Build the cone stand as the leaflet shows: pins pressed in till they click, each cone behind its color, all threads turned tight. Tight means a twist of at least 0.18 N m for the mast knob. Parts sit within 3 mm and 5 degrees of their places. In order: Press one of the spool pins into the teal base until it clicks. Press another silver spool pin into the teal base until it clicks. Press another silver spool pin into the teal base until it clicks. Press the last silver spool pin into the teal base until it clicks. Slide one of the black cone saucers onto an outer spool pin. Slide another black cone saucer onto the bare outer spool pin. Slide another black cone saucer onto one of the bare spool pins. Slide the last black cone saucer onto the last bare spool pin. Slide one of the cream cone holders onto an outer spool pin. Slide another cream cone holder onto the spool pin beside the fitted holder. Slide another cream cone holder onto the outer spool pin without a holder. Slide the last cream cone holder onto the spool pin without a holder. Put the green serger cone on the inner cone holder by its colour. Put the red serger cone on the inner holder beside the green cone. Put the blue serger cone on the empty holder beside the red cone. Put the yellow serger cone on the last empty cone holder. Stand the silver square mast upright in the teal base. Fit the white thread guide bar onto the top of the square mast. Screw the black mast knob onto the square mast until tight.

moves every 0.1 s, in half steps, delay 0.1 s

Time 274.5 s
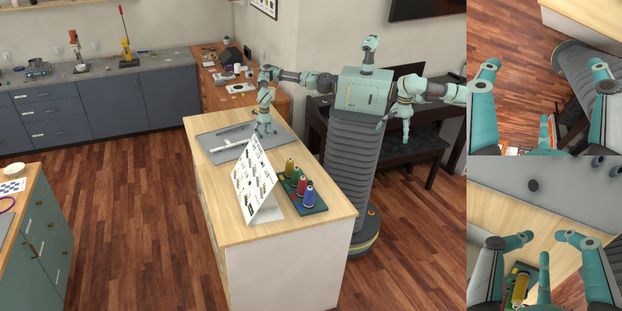C535 R529770694500600500598500519040t500472646i524514646m476514646e543699761 L674713586500600500411500546142t500582647i571459647m429459647e742671583

R461510600500550500500
R460510599500550500500
R460510599502550501500
R460512599502552501500
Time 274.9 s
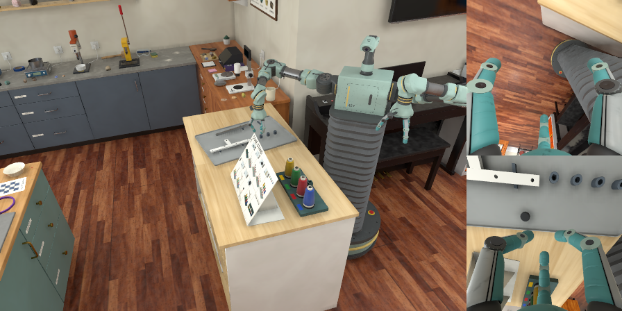C535 R523772709501600500600499491040t500472646i524514646m476514646e550695771 L674713586500600500411500546142t500582647i571459647m429459647e742671583

R461512600502552501500
R461512600499550502500
R460510599499550502500e533502535
R460510599499550502500e527502527
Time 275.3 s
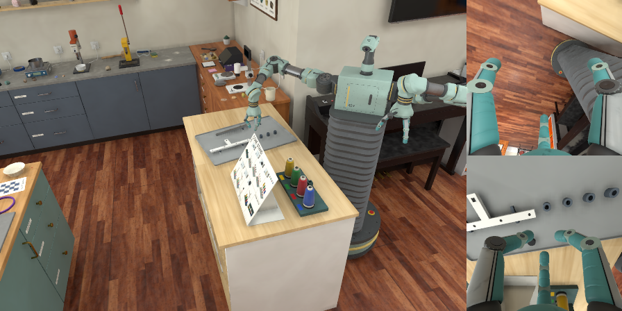C535 R516774725500600500593500464040t500472646i524514646m476514646e556693778 L674713586500600500411500546142t500582647i571459647m429459647e742671583

R461510598500550500500e525508526
R463512599500550500500e520504519
R463512599500550500500e516506516
R460512599502552501500e511508512
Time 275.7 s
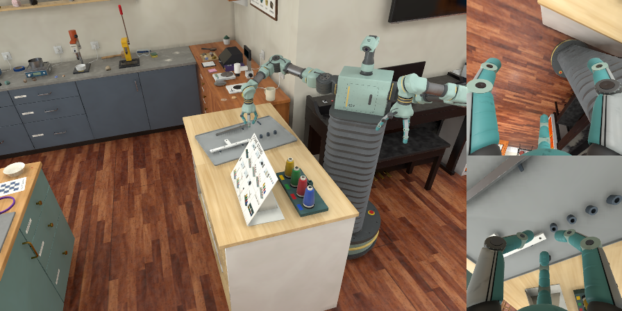C535 R509777741500600499580500439040t500472646i524514646m476514646e561693782 L674713586500600500411500546142t500582647i571459647m429459647e742671583

R460510599502552501500
R460510599502550501500
R461514598500550500500
R462518593500548500500
